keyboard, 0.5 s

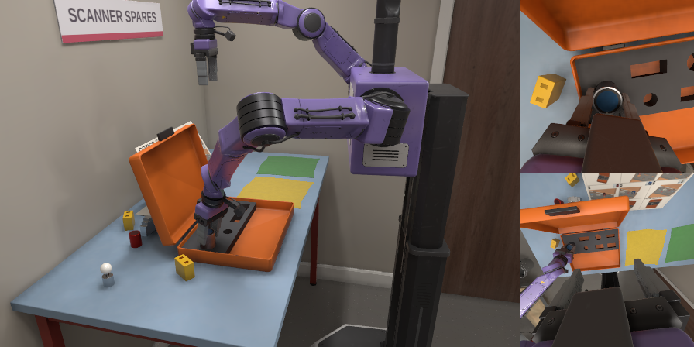R -172 158 1262, 0 100 0, 18 0 98, 94. L -172 587 1006, -20 97 13, 56 0 83, 47. Base. Camera 1453, -1 36 93, 100 2 0

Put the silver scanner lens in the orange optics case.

L> a1 f11 x10
